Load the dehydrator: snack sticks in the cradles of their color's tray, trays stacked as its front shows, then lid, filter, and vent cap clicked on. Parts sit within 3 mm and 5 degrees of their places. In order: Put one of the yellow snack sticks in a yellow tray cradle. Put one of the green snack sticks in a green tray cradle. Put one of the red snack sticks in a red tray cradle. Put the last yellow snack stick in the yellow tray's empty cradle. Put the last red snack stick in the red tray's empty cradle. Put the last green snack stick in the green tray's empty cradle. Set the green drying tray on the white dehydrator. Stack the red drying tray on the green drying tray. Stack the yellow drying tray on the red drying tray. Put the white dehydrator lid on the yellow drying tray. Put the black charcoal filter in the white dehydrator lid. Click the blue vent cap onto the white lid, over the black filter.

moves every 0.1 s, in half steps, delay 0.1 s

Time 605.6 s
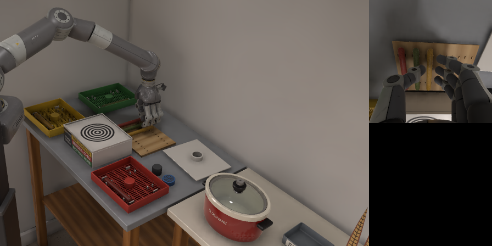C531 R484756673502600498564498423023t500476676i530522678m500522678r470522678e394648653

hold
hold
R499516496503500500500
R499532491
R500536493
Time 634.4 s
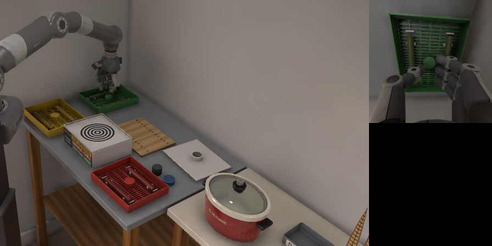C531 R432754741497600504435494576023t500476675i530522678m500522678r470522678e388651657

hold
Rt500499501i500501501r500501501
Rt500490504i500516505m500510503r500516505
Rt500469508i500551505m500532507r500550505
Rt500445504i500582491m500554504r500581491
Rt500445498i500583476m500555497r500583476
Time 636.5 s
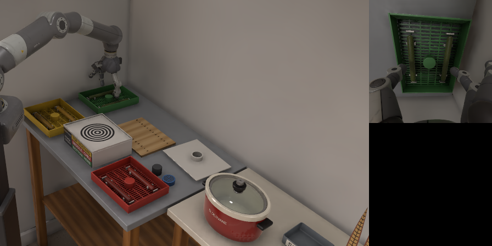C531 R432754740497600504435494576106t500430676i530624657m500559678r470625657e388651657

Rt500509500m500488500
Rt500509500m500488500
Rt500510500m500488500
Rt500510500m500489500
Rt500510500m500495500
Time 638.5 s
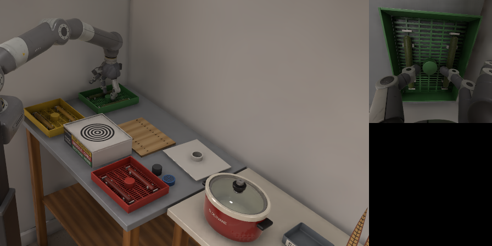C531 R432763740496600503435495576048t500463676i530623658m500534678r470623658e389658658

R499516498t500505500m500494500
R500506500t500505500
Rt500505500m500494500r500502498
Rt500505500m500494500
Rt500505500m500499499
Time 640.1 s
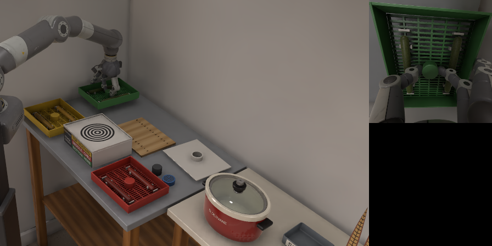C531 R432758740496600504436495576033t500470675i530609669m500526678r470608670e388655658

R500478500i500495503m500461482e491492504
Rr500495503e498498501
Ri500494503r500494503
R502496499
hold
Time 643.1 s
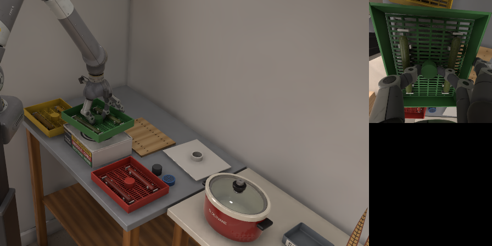C531 R435739640503600504568495573033t500468676i530604671m500524678r470604671e375591623

R499506478498518501500i500491504r500491504
R499514491498510501500
R499520498
R500514500
Ri500493504r500493504
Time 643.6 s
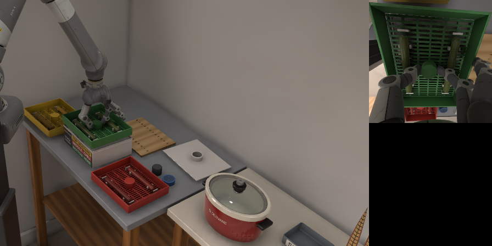C531 R435743636503600503576495565033t500468676i530604671m500524678r470603671e376593624

hold
hold
hold
R501506502
R502514503
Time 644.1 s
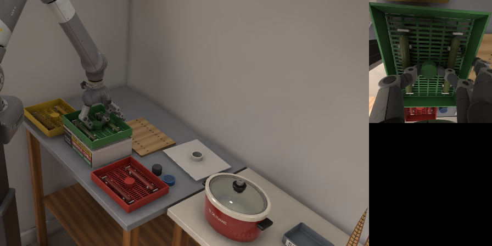C531 R435743637504600503576495565033t500468676i530604671m500524678r470604671e377593624

R502516503
R503514500t500522493i500494503m500473489r500494503
R500506497499502498500t500507498i500498501m500490497r500498501
R499500498t500499500i500499500m500501500r500500501
R498500501500500500500t500498500i500499500m500502500r500499500
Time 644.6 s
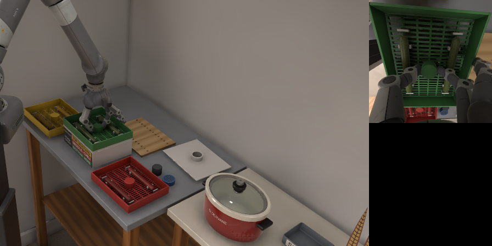C531 R435747637504600503576495565034t500467676i530604671m500524678r470604671e379595626

Rt500497500i500499500m500503500r500499500
Rt500496500m500503500r500499500
Rt500495500i500509495m500507500r500507496
R499500498i500516490r500514491
Rt500496500i500517489r500517488
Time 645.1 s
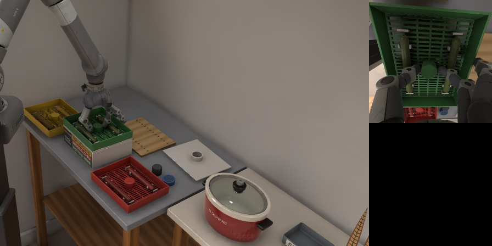C531 R435747637504600503576496565045t500463676i530609668m500530678r470608669e379595626

Rt500497500i500511492
Ri500506495r500508494
R500496500
R500478500i500503497
R501464494502500499500t500504500i500503497m500497500
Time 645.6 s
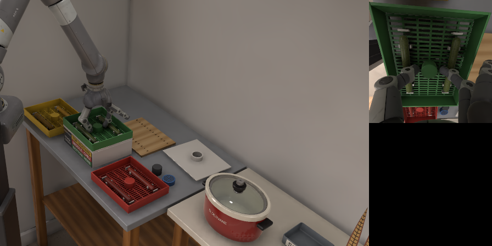C531 R435746637504600503576496565050t500460676i530622659m500533678r470625657e379595626

R508462477507500490500
R515468459513500483500t500505500
R520478446514500482500t500505500e510462429
R521486440513500483500t500502500i500503497m500496499e515472432
R519490444511500485500m500500499e522476435
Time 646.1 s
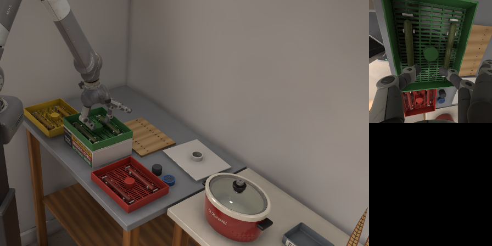C531 R439737627515598512575480564042t500465676i530622660m500531678r470624657e377586612

R516494454511500487500t500502500i500504496m500501500e527482441
R515500462509500491500e526490454
R512504469507500493500e523498466
R510504470507500493500e516500481
R508512477505500494500
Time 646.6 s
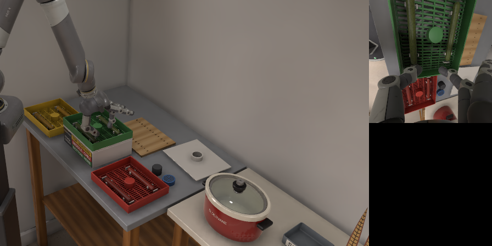C531 R443737616525595521572467561040t500467676i530621660m500531678r470624657e384582598

R505524489504500495500
R504520499
R503508500
hold
hold
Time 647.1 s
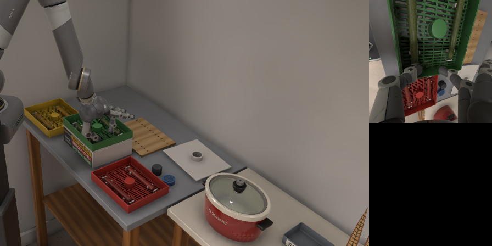C531 R444741614528593523571464560040t500467676i530621660m500531678r470624657e388585602

R495502504
R495504506
R494504505
R494500505
hold
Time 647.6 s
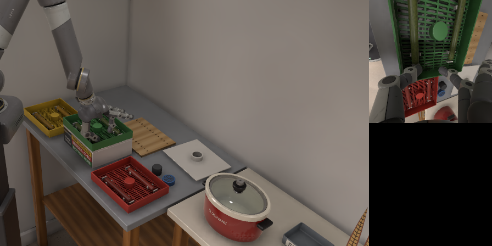C531 R443741615528593523571464560040t500467676i530621660m500531678r470624657e387585603

hold
R500492500501498502500
R498482504
R486476518500500500500
R468474538
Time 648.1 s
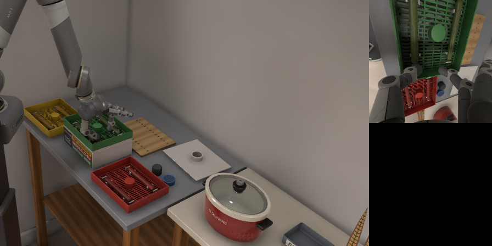C531 R443738616527593524571464560040t500467676i530621660m500531678r470624657e386583600

R458480548
R458488551
R462496547
R470500537
R482500520
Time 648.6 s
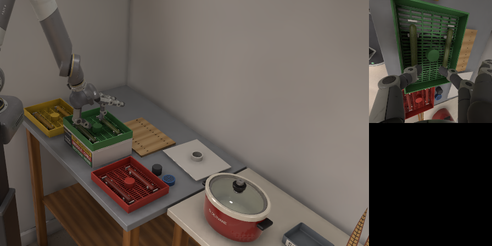C531 R432735629527593523571464561040t500467676i530621660m500531678r470624657e376580599

hold
hold
hold
R500496497498500501500t500496500m500504500
R502488496
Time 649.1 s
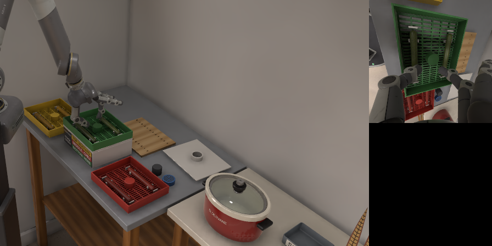C531 R430735630527593523571464561040t500467676i530621660m500531678r470624657e374580600

R505484494
R504486492500500503500
R505488494
R508486494498500501500
R506486495
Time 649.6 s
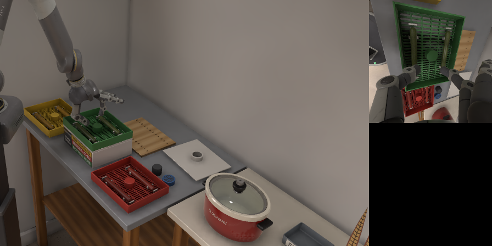C531 R432731628526594523571465561048t500464676i530621660m500535678r470624657e376577591

R518490480494500502500
R537494456489500505500
R551500438486500505500e511510522
R558512426485500503500
R560522422486500501500
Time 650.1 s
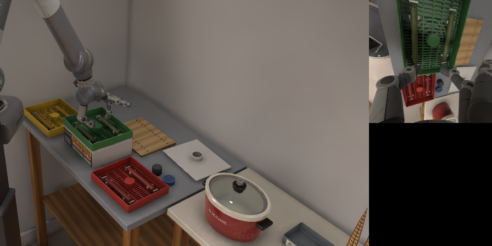C531 R441729618523596515572472563048t500464676i530621660m500535678r470624657e373578595

R562528425490500497500
R559532428492500496500
R556534427493500497500
R556538430493500497500
R557542429495500504500
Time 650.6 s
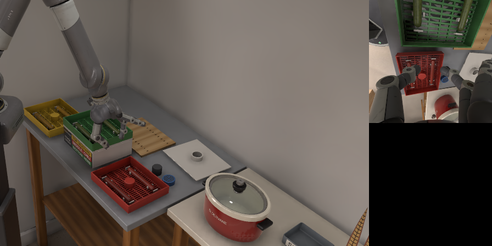C531 R457738597524597507572477566048t500464676i530621660m500535678r470624657e390584595

R559544428495498511500
R560550429496498518500
R556554435498498524500
R543552447498500521500e575572515
R527544466501500514500e555556507
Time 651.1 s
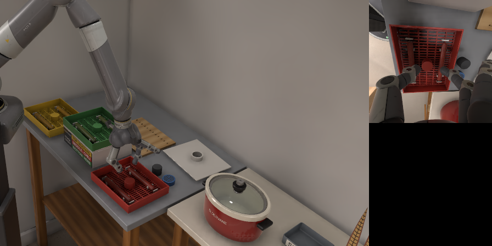C531 R473752578509600504573491567048t500464676i530621660m500535678r470624657e413599596

R511526485500500507500e530532500
R502508496
hold
hold
R500516503
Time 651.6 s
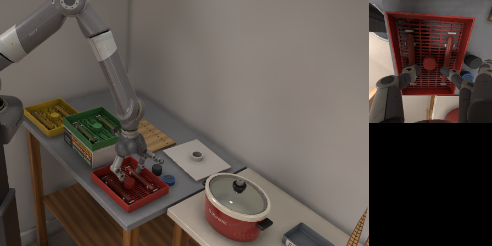C531 R475757575504600504574495567048t500464676i530621660m500535678r470624657e421607596

R500532503
R498534501
R498528501
R500522500
R499518498t500504500i500503497m500496500
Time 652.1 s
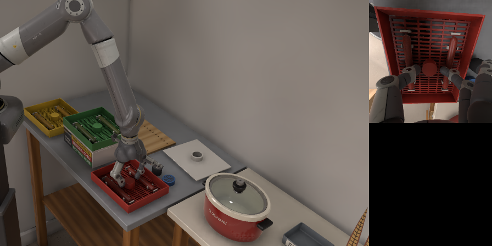C531 R475764575504600504574495567048t500464676i530621660m500535678r470624657e425611596

R500512500t500505500m500495500
Rm500495500
Rt500505500i500504496m500495500
R500500500t500505500m500495500
Rt500499500m500495500
Rt500505499i500504496m500492498
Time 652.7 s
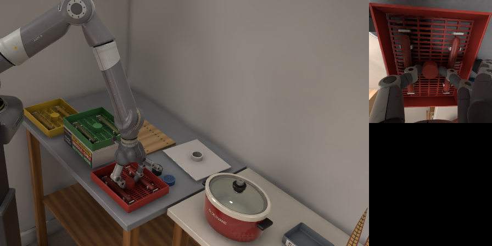C531 R475766575504600504574495567037t500469676i530620661m500529678r470624657e426613595

Rt500514495i500501499m500478492r500497503
Rt500525491i500497502m500466485r500493506
Rt500526490i500494504m500463483r500491508
R500498500t500526490i500494505m500463483r500492506
R500488500i500497502r500492506
R500474500i500499501r500493505
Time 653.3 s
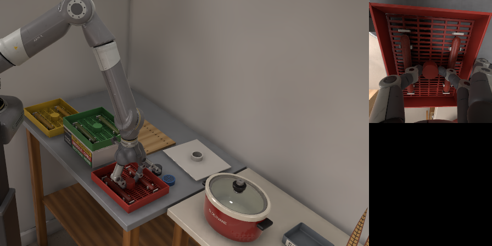C531 R475766575504600504574495567033t500470675i530610669m500526677r470616665e426613595

R500460500i500498501
R500450500i500496502
R499452498
R498462501i500495503r500499501
R500478500i500493504
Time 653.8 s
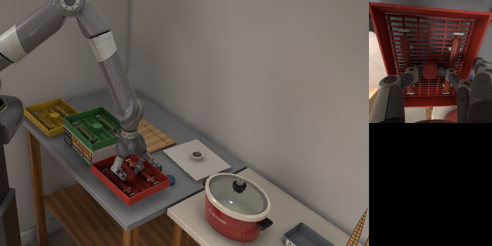C531 R475756575504600504574494567033t500470675i530608670m500526677r470609669e421606596

hold
hold
hold
R498484501
R498468501
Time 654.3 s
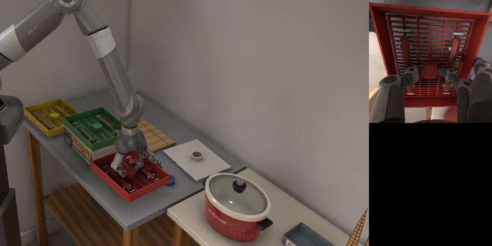C531 R475754575504600504574495567033t500470675i530607670m500526677r470609669e419605596

R498452501
R497440502
R491432511e456466514
R485430521e450466516
R477438534
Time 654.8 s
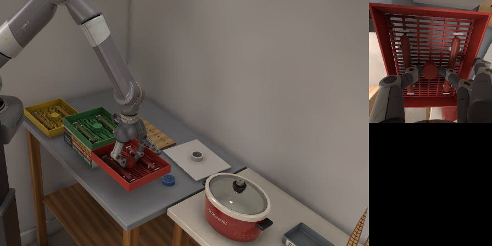C531 R474740576504600504574494567033t500470675i530607670m500526677r470609669e411597598

R473446544
R462456560500502503500
R454466573
R447478580
R445484582500502500500
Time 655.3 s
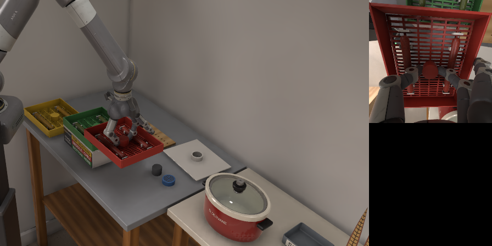C531 R465727590504600504574495567033t500470675i530607670m500526677r470609669e394588602

R445492584
R445498584
R443504585
R446506586
R447508580501502502500
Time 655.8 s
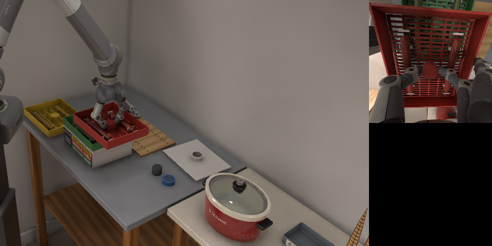C531 R450726614504600503575495566033t500470675i530607670m500526677r470609669e380584607

R449510576
R457512566
R466514555e477510529
R475516540500502500500e486512528
R483518527
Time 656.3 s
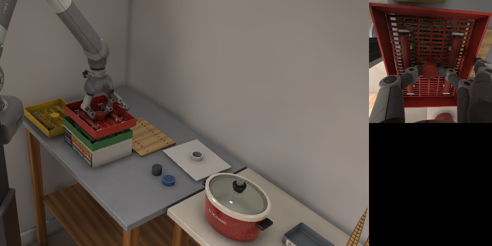C531 R437729633504600503576495565033t500470675i530607670m500526677r470609669e372586614

R492520513
R497520502
R499512498
hold
hold
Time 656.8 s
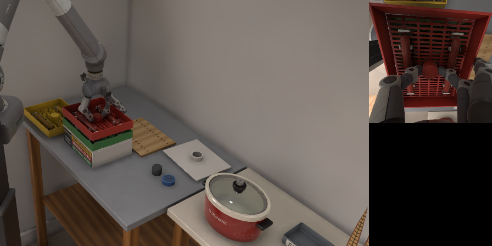C531 R434735637504600503576495564033t500470675i530607670m500526677r470609669e373588619

hold
hold
R502508499
R502518499
R502518499
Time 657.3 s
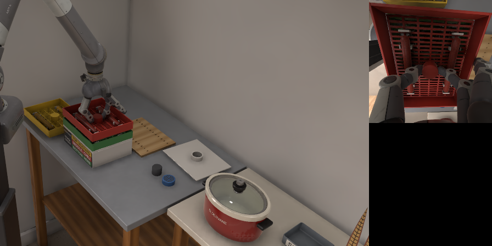C531 R435736637504600503576495564033t500470675i530607670m500526677r470609669e373588619

R500514500t500520494i500495503m500471489r500499500
Rt500507498i500498501m500490497
R499500498t500499500i500499500m500501500r500501500
Rt500498500i500499500m500502500r500499501
Rt500497500i500500501m500503500
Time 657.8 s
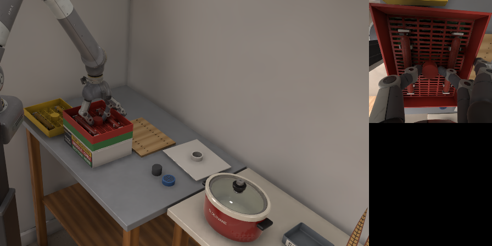C531 R435738637504600503576495564036t500468676i530607670m500528678r470609669e375590620

Rt500497500i500499501m500503500r500500501
Rt500497500m500503500r500499501
Rt500497500i500494503m500502500r500499500
Ri500498500r500499500
R496498498t500499500i500500499r500501499
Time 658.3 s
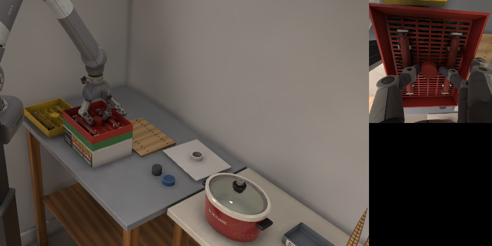C531 R435738637504600504576494564044t500464676i530606671m500531678r470607670e375590620

R496482498r500501500
R494460499500500500500i500505495m500502500r500505497
R484440509504500495500i500513490m500503500r500510493
R471432521507500493500i500521484
R451444541512498489500i500516488r500511491
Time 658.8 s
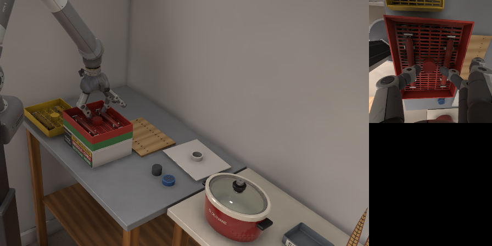C531 R433728638507600506576491564046t500464676i530608670m500533678r470615666e369585614

R433466554517498485500t500499500i500513490r500507494
R423486561516498488500i500505496r500506495
R421502565514498495500i500505496
R424514565510498500500i500505496
R425524564508496504500
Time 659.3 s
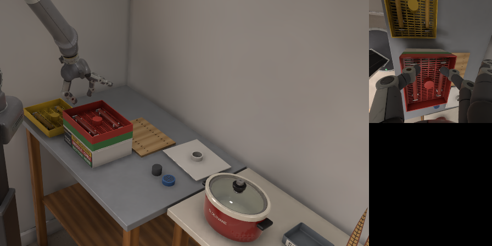C531 R413722654515597520574476563048t500463676i530621660m500534678r470624658e356577601

R424530562506496505500i500503497r500501499
R429534562502498506500
R430542560497498507500i500503497
R432550559494498509500r500502498e470538571
R435556557487498509500i500504496e460550581
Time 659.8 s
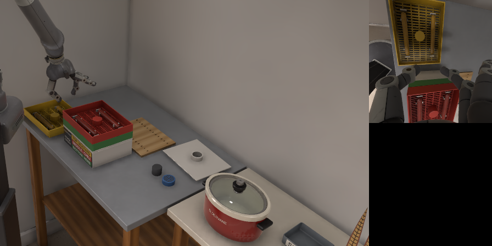C531 R393732671510597521574479564048t500463676i530622660m500534678r470623658e351582613

R440562553483498507500e458560585
R450572546482498506500e461568585
R460578537484498505500i500504496
R475568523490500503500
R488550511496500501500
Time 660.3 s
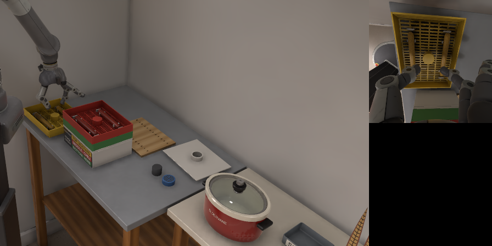C531 R379752683504600504574494567048t500463676i530622660m500534678r470623659e339600636

R497526502
hold
R502498499501500502500
R502498499
hold
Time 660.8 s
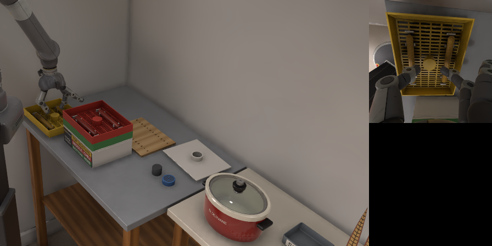C531 R378756684504600504574495567048t500463676i530622660m500534678r470623659e339605641

R500502500
R499516498
R500530500
R500534500
R500528500
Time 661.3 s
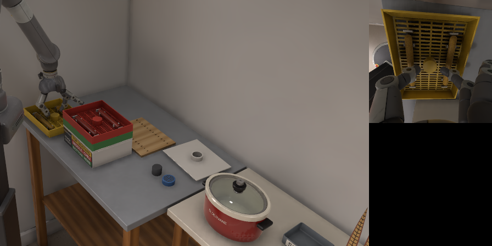C531 R378761684504600503574495567048t500463676i530622660m500534678r470623659e340607643

R502522499
R500518500t500504500i500503497m500496500r500502498
R500512500m500495500
R500506500t500504500
Rt500504500m500495500
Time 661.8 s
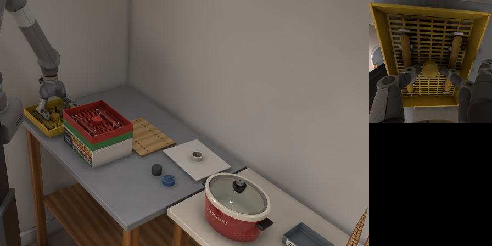C531 R378766684504600503574495567042t500466676i530621660m500531678r470622659e343611646

Rt500504500m500495500
Rt500504500
Rt500504499i500503497m500494498r500502498
Rt500513496i500500499m500479493r500499501
Rt500522492i500497503m500466485r500496504
Rt500525491i500494505m500463483r500492506
